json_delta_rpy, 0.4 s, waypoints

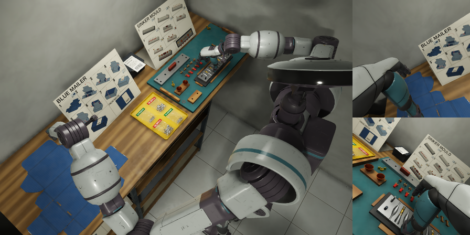R 512 -479 79, 2 -3 -100, 100 2 2, 63, tips 21 1 153, 21 114 157, 9 54 93. L 728 371 264, 0 0 -100, -100 0 0, 119, tips 21 13 152, 30 -130 154, 6 -130 154. Base. Camera 91 633 1342, 26 -47 -84, -86 -52 3

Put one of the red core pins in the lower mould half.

{"right": {"position": {"x": 13.6, "y": -12.6, "z": 1.0}, "rotation": {"roll": -3.8, "pitch": -1.2, "yaw": 20.9}, "grip": 0.37, "thumb": {"thumb_x": 0.2, "thumb_y": 17.1, "thumb_z": 0.2}, "index": {"index_x": 0.3, "index_y": -7.3, "index_z": -2.0}, "middle": {"middle_x": 0.0, "middle_y": 0.1, "middle_z": -0.5}}, "left": {"position": {"x": 0.0, "y": -0.2, "z": -0.2}}, "base": {"forward": -0.1, "left": -0.2, "turn_left": 0.0}}
